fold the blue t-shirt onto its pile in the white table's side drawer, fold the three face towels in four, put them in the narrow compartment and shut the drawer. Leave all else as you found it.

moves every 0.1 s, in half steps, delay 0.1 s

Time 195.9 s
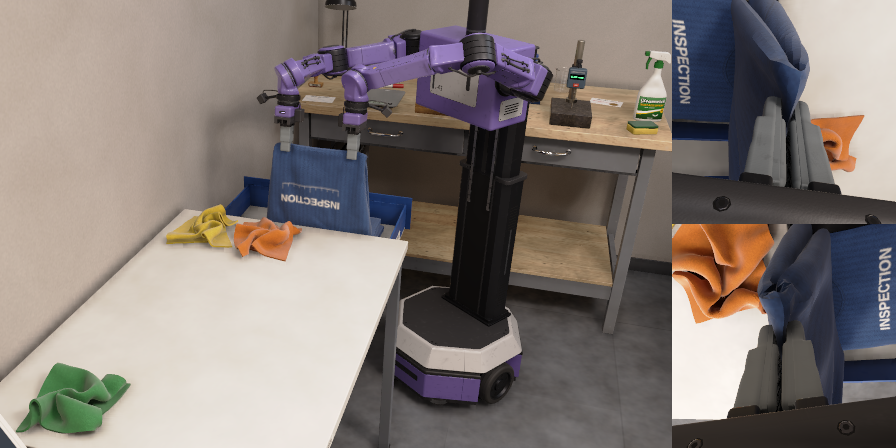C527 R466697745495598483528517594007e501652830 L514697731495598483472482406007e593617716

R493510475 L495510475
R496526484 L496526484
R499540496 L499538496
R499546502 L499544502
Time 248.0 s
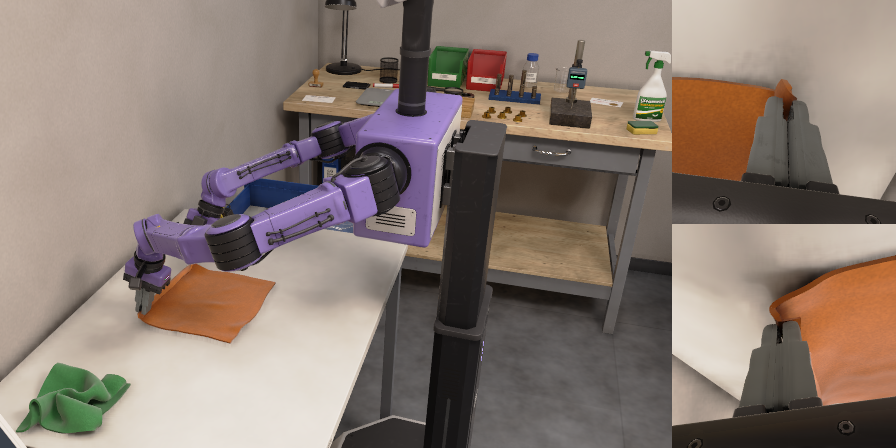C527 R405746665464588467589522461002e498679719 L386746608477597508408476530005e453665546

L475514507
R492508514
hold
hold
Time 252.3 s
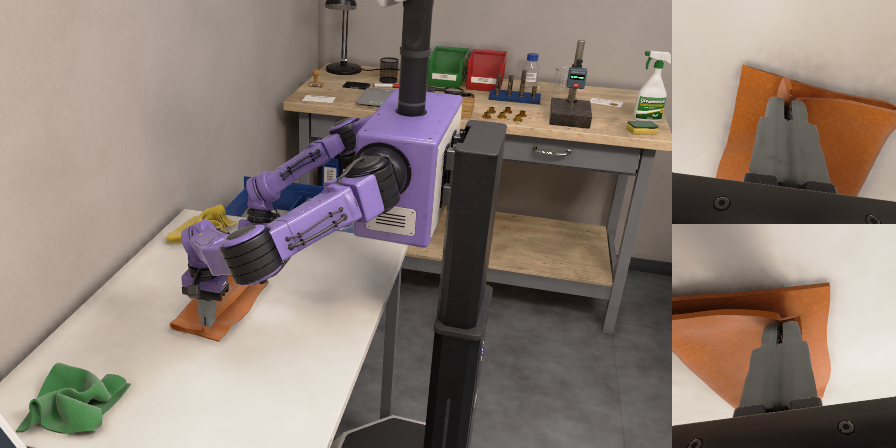C527 R449747653488591460596500472002e512682736 L429748597500600500404500528004e463661528

R513518498 L505522497
R509518498 L504520499
R506516500 L502518499
R504512499 L502514499
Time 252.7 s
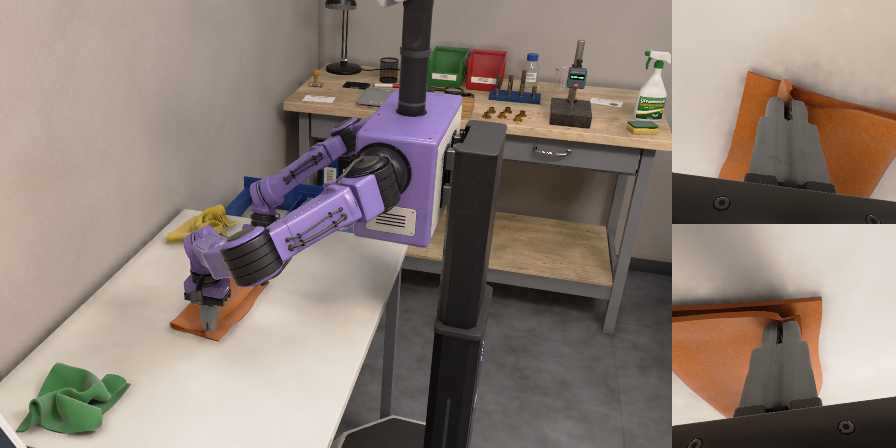C527 R451750652488591459596501473002e513683736 L429751597500600500404499528004e463662528

L501510498
hold
R500502500
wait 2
R502500501501500498510 L505506497501498498510
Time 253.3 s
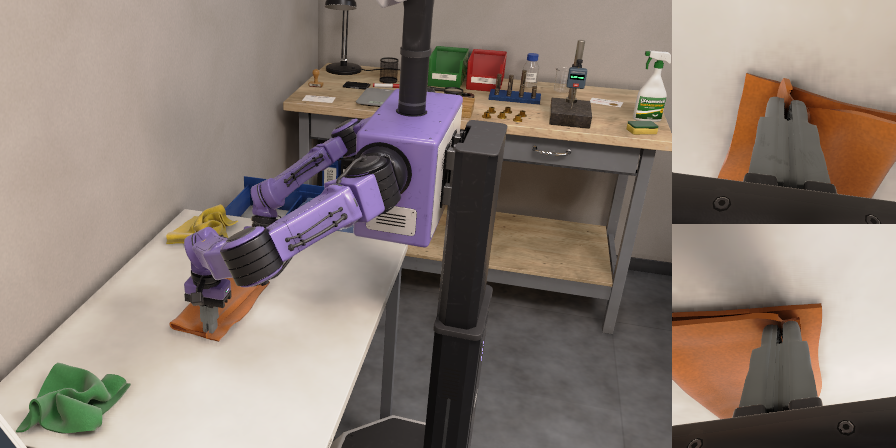C527 R452751652488591459596501473002e513683736 L429751597499600500404499528004e463662528

R507500498501500498515 L507506496501498498514
R509500497 L512506495
R512500495500500500508 L512502495500500500508
R511500497e508506502 L514500496
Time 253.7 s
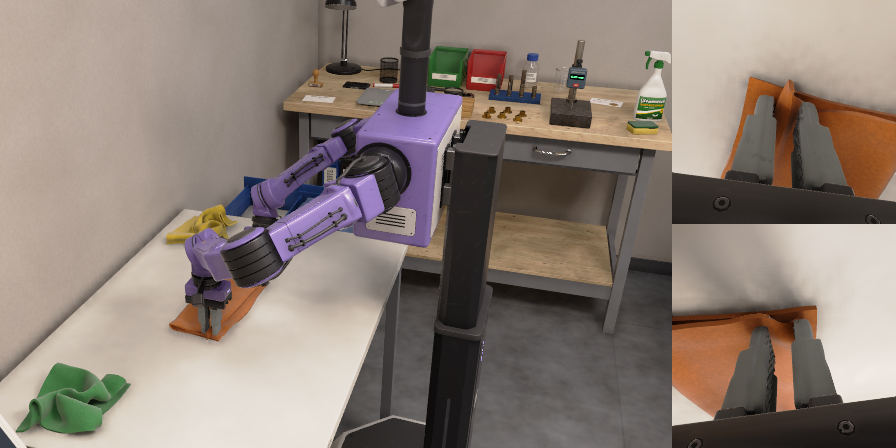C527 R452751652489591460596500473025e513683736 L430752597500600501404500527026e464662527

R512498495500500500509 L514500496500500500509
R512498495 L511500497
R511496497500500500503 L511498497500500500503
R510484501 L509484497
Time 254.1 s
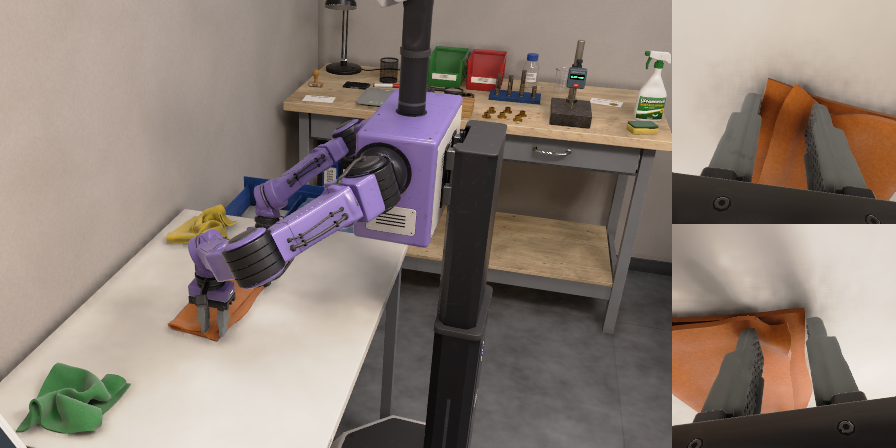C527 R454751651488591460596500473037e514684736 L432752596500600501404499527038e465662527

R511468505500500500503 L509466497
R512454508 L507452496498500499503
R510448509500502500503e505480518 L505446497500500500506
R504452499501514496500 L499450496
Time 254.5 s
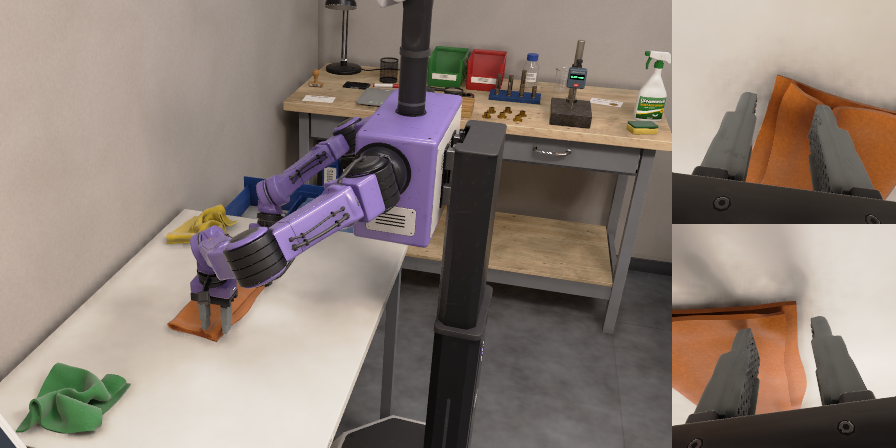C527 R456746652488591460596500473043e515681739 L433747595499600500404499527044e466659525

R497456491504526493503 L493454494501500498503
R491460483505538489500 L488458492
R487464480506544487503 L486460492501502498503
R488464478506546487500e466484480 L486460492e509492492
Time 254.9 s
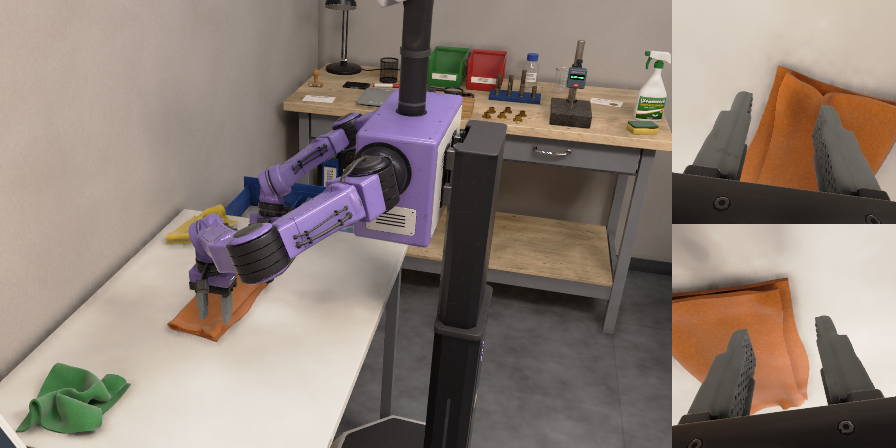C527 R456740652487592462593498463046e513679739 L433741595500600501404500527047e467657523

R488466478506548487503e466484475 L485460493500502500503
R490464478508546488500e466486473 L485460493
R488464478508546488503 L485462493498500499503
R488464478508546488500 L486462492
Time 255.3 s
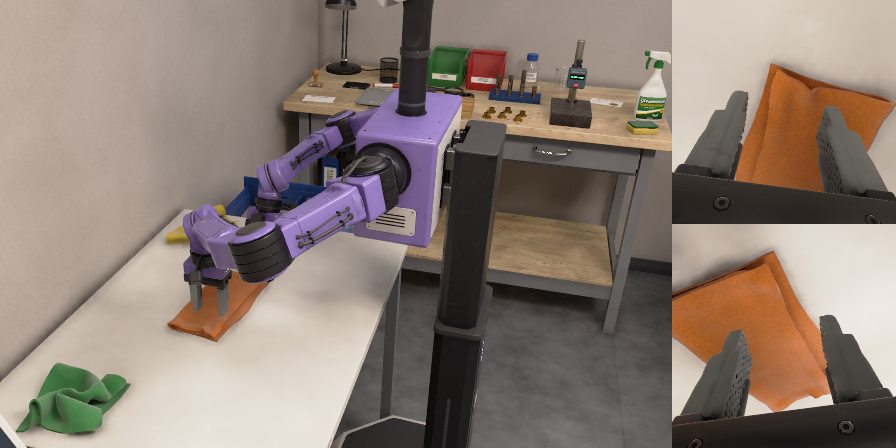C527 R454734648485594470579493439055e506675735 L430734593500600501404500528056e468655522

R488464478506548487503 L486462492500500500503
R487464480506548487500 L486462492
R489464480505548489503e464470468 L486460492500502500503
R490464478505546489500e465472464 L485460493
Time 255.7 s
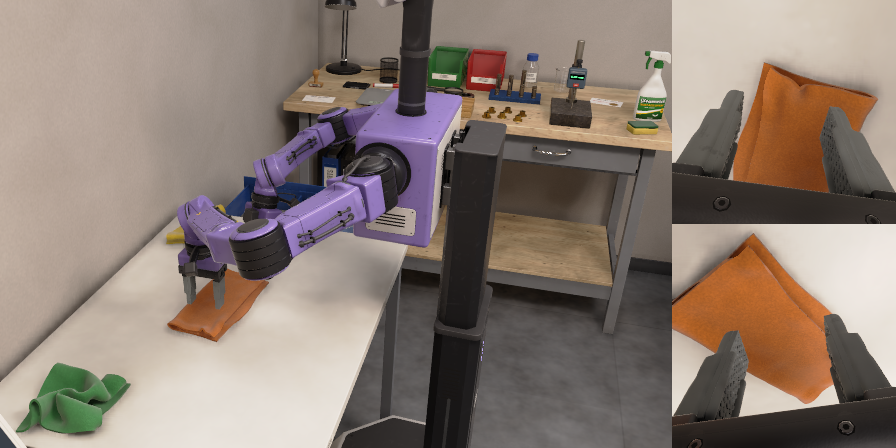C527 R452729644484596477561491421061e500670730 L428728592500600501404500528062e468653521

R490464478505546489503e465470462 L485460493500502500503
R490464478506546487500e465464462 L485460493
R490464478506546487504e466462461 L486462492500500500503
R490464478508546488500e466460459 L486462492
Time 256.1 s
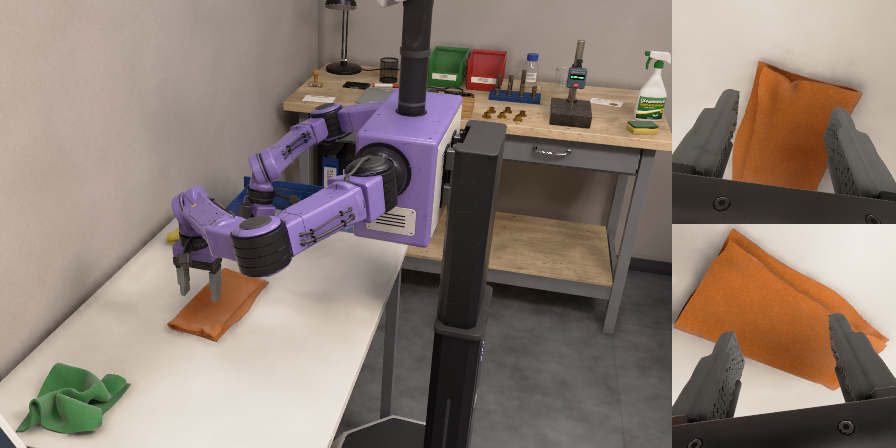C527 R450723641486598484539491409068e495666724 L426722591500600501404500529068e469652520

R492464479508546488503e469460457 L486462492500500500503
R492464479508546488500e471458458 L486460492
R492464479506548487503e473460457 L483460493500502500503
R492464477506546487500 L483460493
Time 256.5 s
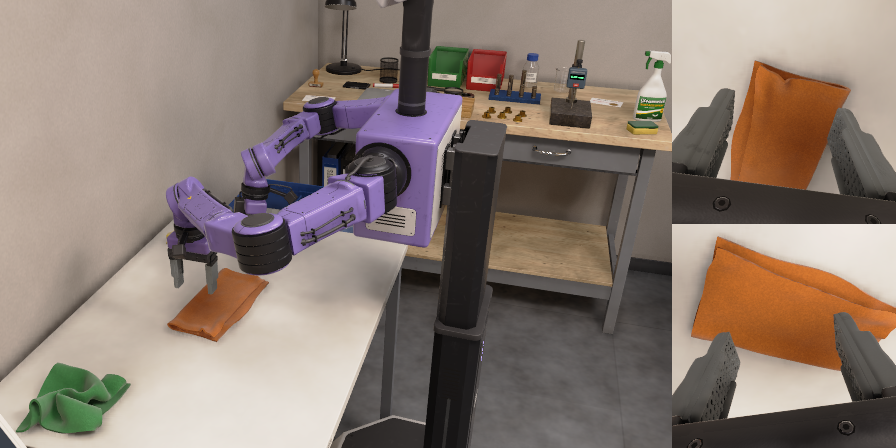C527 R449718638489599491515492401074e491659718 L424716590500600501404500529074e469650520

R492464477506546487503 L485460493500502500503
R492464477506546487500 L485460493
R490464476506546487503e484458457 L486462492500502500504
R492464477506548487500e483460451 L486460492
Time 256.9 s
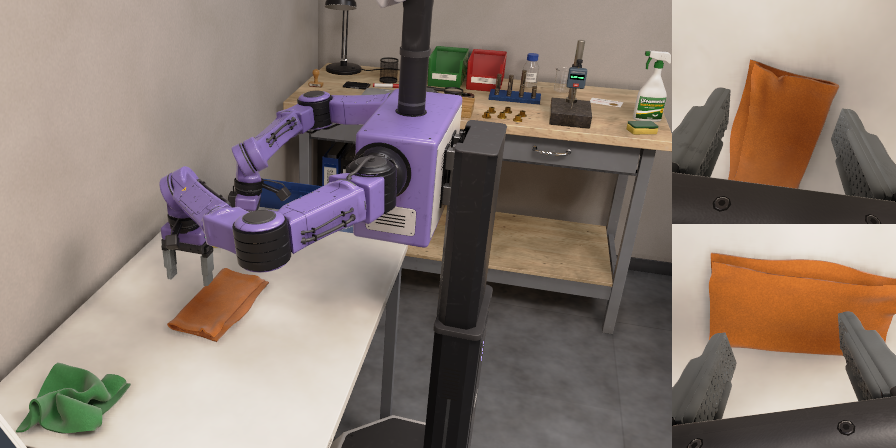C527 R448712634494600496490495401080e487653711 L421711589500600501405500530081e469648520

R492464479505544489500e486464456 L486462492e499494502
R494474484504534493500e491470468 L491472495
Re495482482
hold
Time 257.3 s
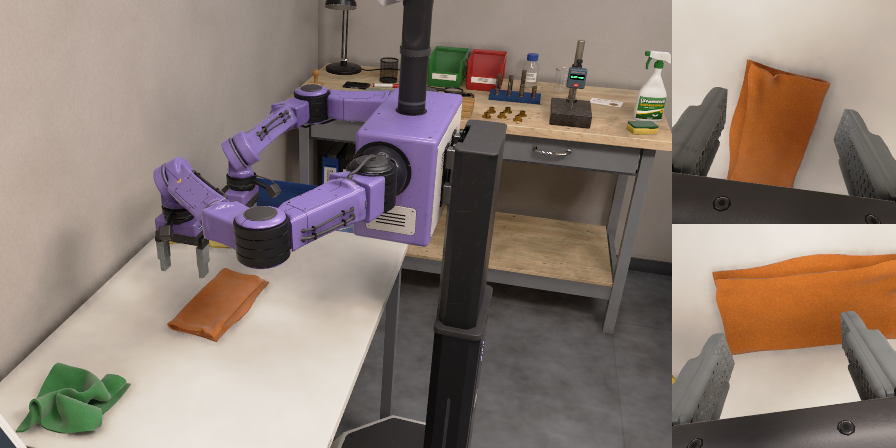C527 R447708631499600500469500405080e486648706 L419705587500600501405500530081e469648520

hold
hold
hold
hold
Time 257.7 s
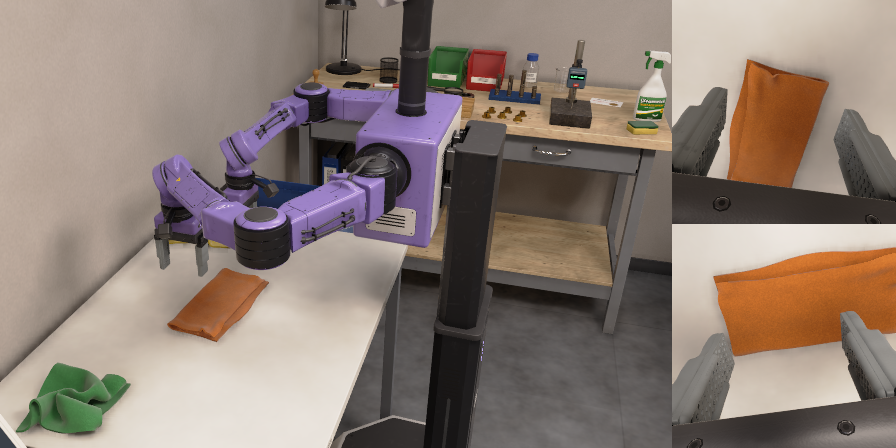C527 R446707631500600500467500406080e486647705 L419705587500600501405500530081e469648520

hold
B502500500
B504500500
B506500501
B507500501
L498500499 B508500501
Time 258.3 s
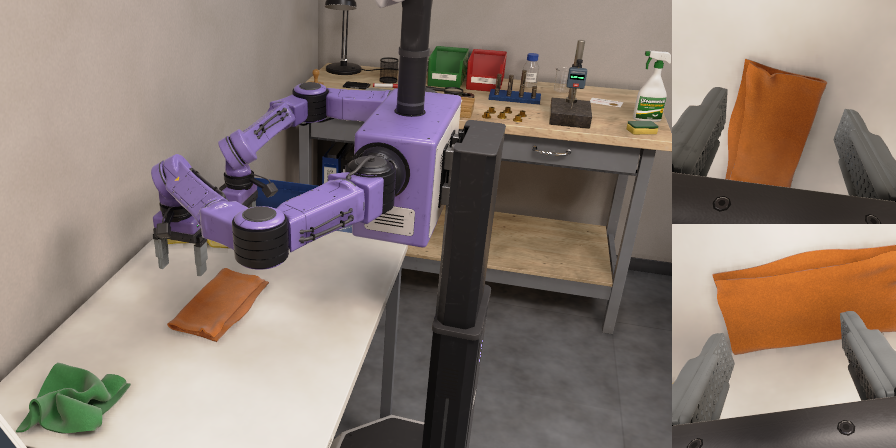C527 R445707631500600500467500406080e484647706 L418705588500600501405500530081e468648520

B509500500
B510500500
B511500501
B511500501
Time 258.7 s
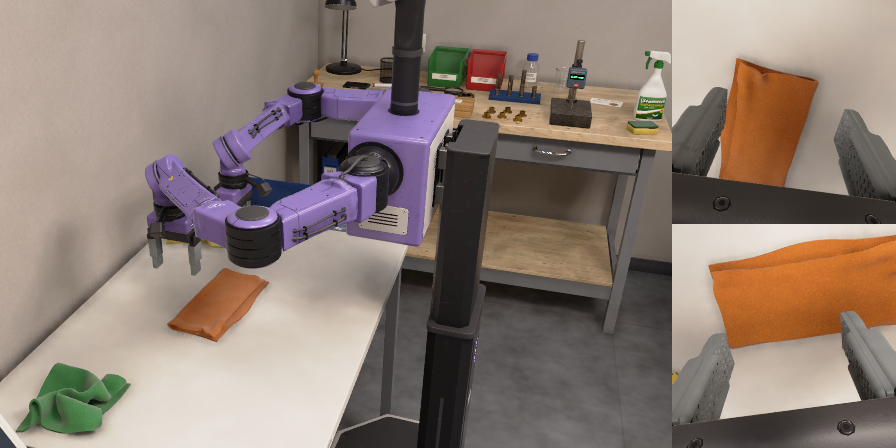C527 R442707632500600500467500406080e480647707 L414705589500600501405500530081e464648521

B511500501
B511500501
B511500501
B511500501
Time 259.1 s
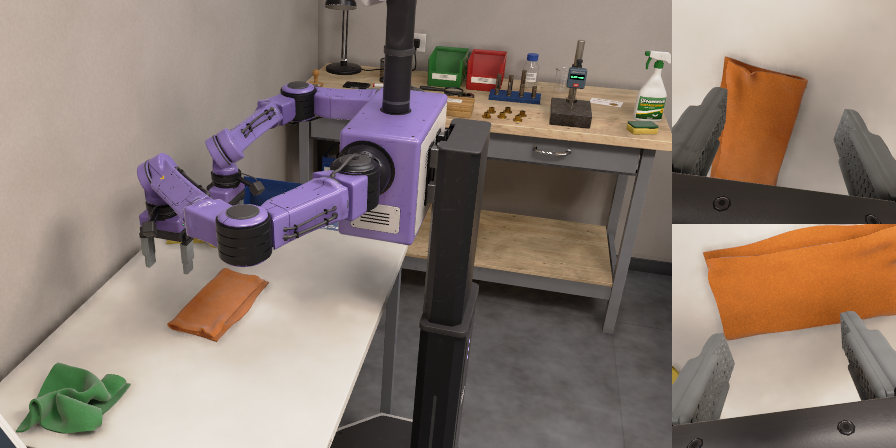C527 R437707633500600500467500406080e476647708 L410705590500600501405500530081e460648522

B510500500
B508500500
B507500500
B505500500
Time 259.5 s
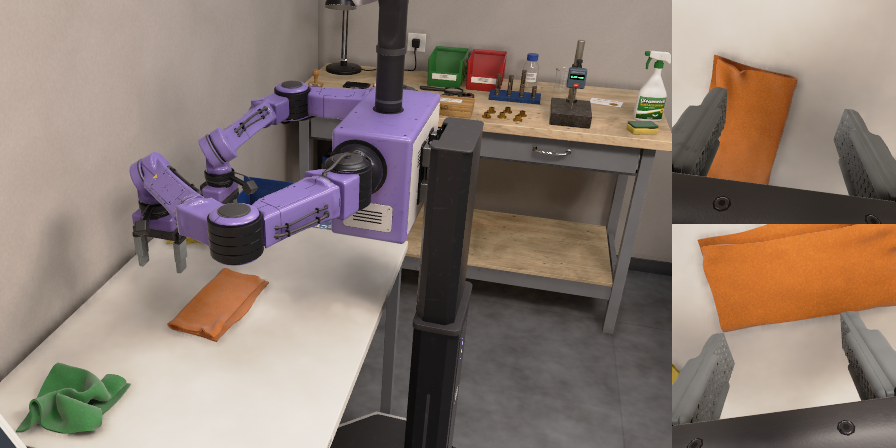C527 R433707635500600500467500406080e472647709 L406705591500600501405500530081e457648523

B504500500
hold
hold
hold
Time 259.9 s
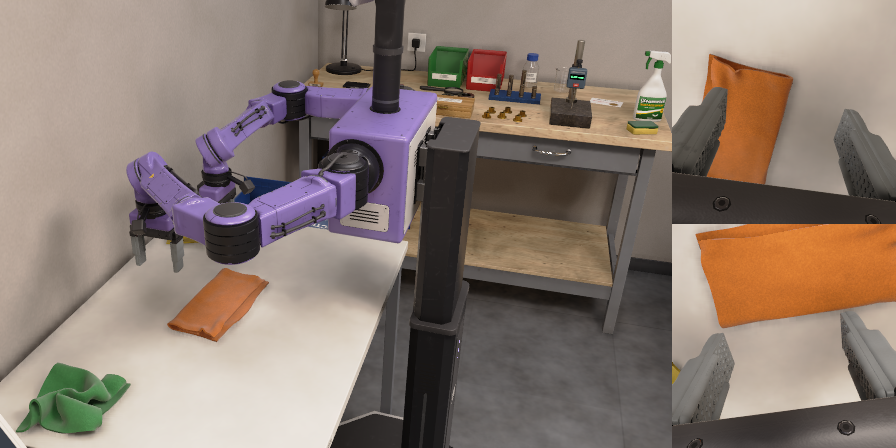C527 R432707635500600500467500406080e471647710 L405705591500600501405500530081e456648524

hold
hold
hold
hold
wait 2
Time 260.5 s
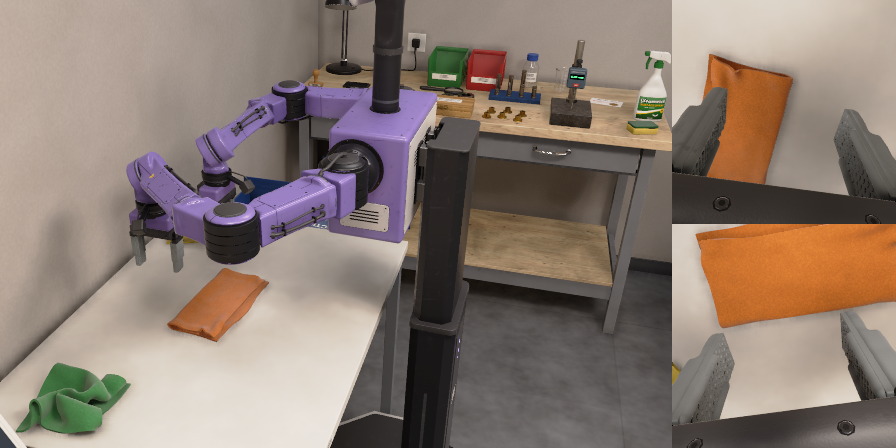C527 R432707635500600500467500406080e471647710 L405705591500600501405500530081e456648524

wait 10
R500508500e500508500 L500506500e500508500
R500522500e500522500 L500522500e500522500
R500542500e500540500 L500542500e500540500
R500560500e500556500 L500560500e500554500
R500572500e500564500 L500572500e500562500
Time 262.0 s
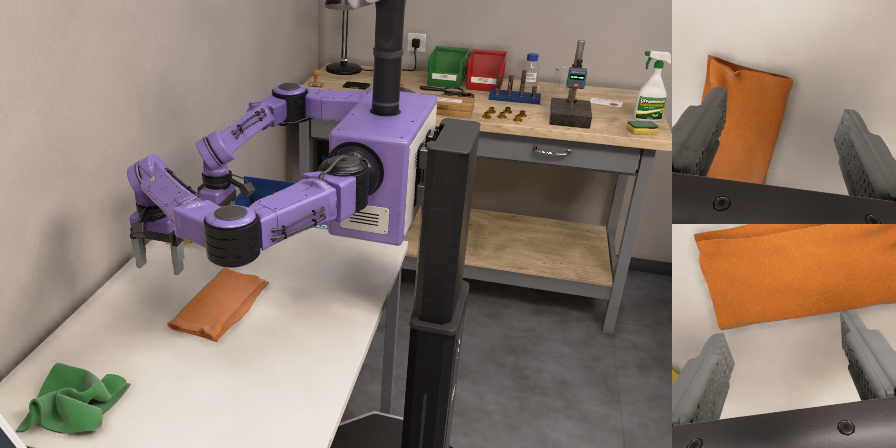C527 R433710635500600500467500406080e471650709 L405707591500600501405500530081e456650524

R500570500e500566500 L500570500e500564500
R500564500e500564500 L500566500e500564500
R502552501e500560500 L502552501e500562500
R502534501 L502534501e500546500
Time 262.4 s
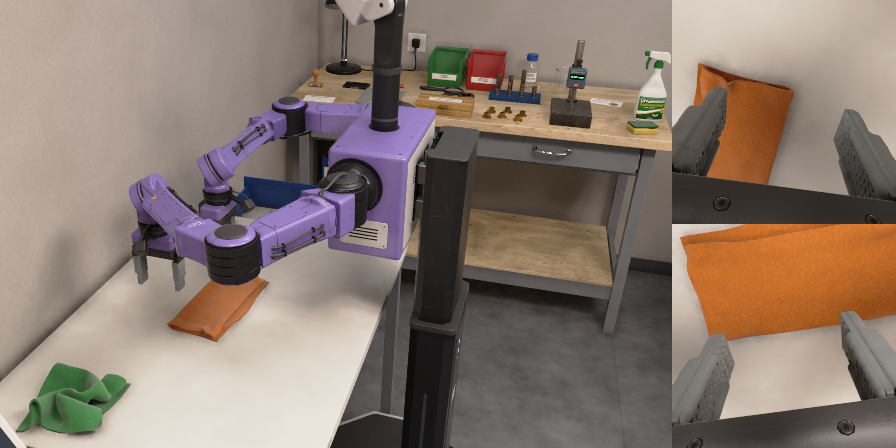C527 R432720635500600500467500406080e471660709 L405718591500600501405500530081e456659524

hold
hold
hold
hold
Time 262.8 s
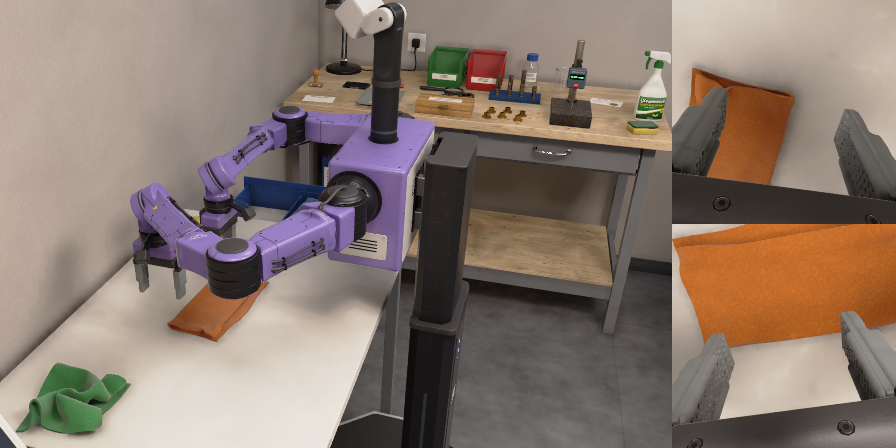C527 R433725635500600500467500406080e471665710 L405722591500600501405500530081e456665524

R511488483501498504492 L498488472
R525474464503498509484 L498474443
R537460446505496512500 L497460418500502500500
R541456441506496514500e496460463 L500456410
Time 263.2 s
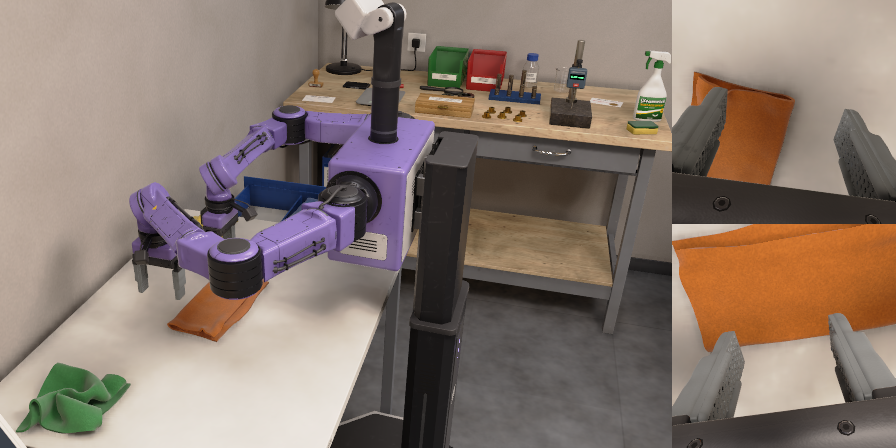C527 R434723632497600500468500405064e471662707 L405720587500600500405500530081e460664521

R532466455e498472472 L500466431
Re499486483 L499482460498500499500
hold
hold
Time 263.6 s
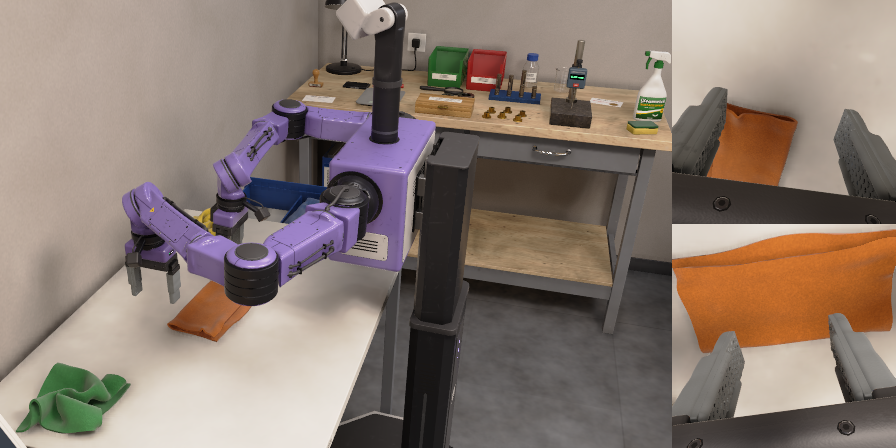C527 R439718626492600503469500405064e471659704 L405715577500600501405499531081e464664517

hold
R502500499
hold
hold
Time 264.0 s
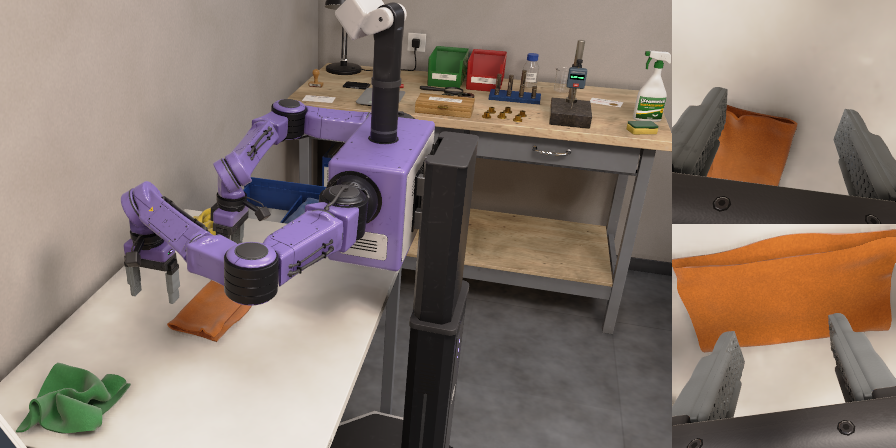C527 R439718626492600503469500405064e471658704 L405715577500600500405500531081e464664517

hold
hold
hold
R493530502501502504500 L500498500
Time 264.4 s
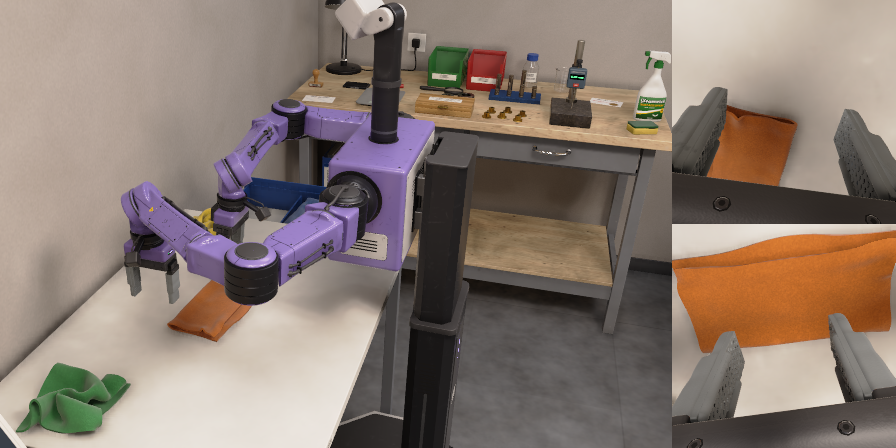C527 R439718626492600503469500405064e471658704 L405715577500600500405500531081e464664517

R486558506502504507500e498530499
R476586510503506509500e497548497
R474594511503506509500e498554493
R472598510503506511500e498554491
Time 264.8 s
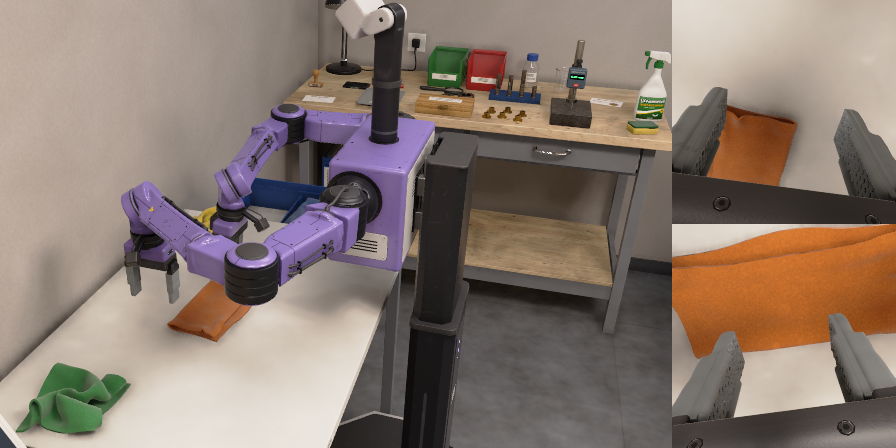C527 R436728627488599504467500406064e470664703 L405715577500600500405500531081e464664517

R474598511503506511500e500552492
R474598511505506512500e503552490
R474594509503506511500e503550489
R481576507
